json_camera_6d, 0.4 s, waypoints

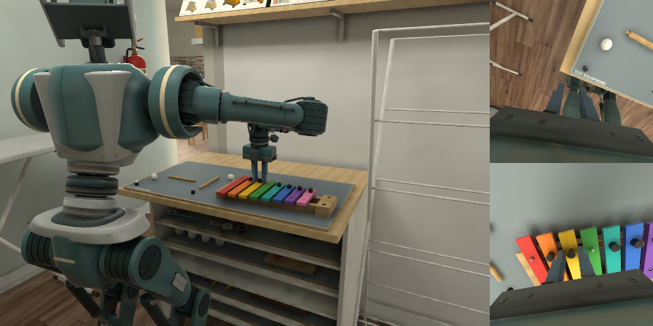R 52 57 1184, 2 96 28, 87 12 -47, 24. L -467 -23 1266, 2 96 29, 95 7 -30, 28. Base. Camera 460, -2 -96 -29
{"right": {"position": [0.052, 0.057, 1.184], "rotation": [0.487, -0.254, 0.836, 0.873, 0.119, -0.472], "gripper": 0.024}, "left": {"position": [-0.467, -0.023, 1.266], "rotation": [0.307, -0.280, 0.910, 0.952, 0.065, -0.300], "gripper": 0.028}, "base": [0.000, 0.000, 0.000]}

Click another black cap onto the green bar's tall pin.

{"right": {"position": [0.048, 0.040, 1.179], "rotation": [0.486, -0.254, 0.836, 0.873, 0.119, -0.472], "gripper": 0.028}, "left": {"position": [-0.456, -0.008, 1.273], "rotation": [0.242, -0.284, 0.928, 0.970, 0.046, -0.239], "gripper": 0.028}, "base": [0.000, 0.000, 0.000]}
